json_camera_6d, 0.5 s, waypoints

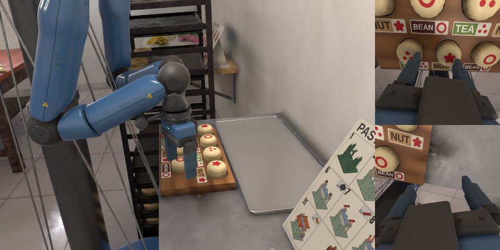R -17 99 822, 6 91 41, 47 33 -82, 94. L -31 32 1066, 7 92 40, -7 40 -91, 65. Base. Camera 544, -7 -91 -40
{"right": {"position": [-0.017, 0.099, 0.822], "rotation": [0.878, -0.246, 0.410, 0.474, 0.331, -0.816], "gripper": 0.094}, "left": {"position": [-0.031, 0.032, 1.066], "rotation": [0.995, -0.039, -0.091, -0.068, 0.401, -0.913], "gripper": 0.065}, "base": [0.000, 0.000, 0.000]}

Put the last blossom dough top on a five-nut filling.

{"right": {"position": [-0.017, 0.099, 0.822], "rotation": [0.878, -0.246, 0.410, 0.473, 0.330, -0.817], "gripper": 0.094}, "left": {"position": [-0.039, -0.038, 1.165], "rotation": [0.968, 0.039, -0.250, -0.243, 0.409, -0.880], "gripper": 0.094}, "base": [0.000, 0.000, 0.000]}
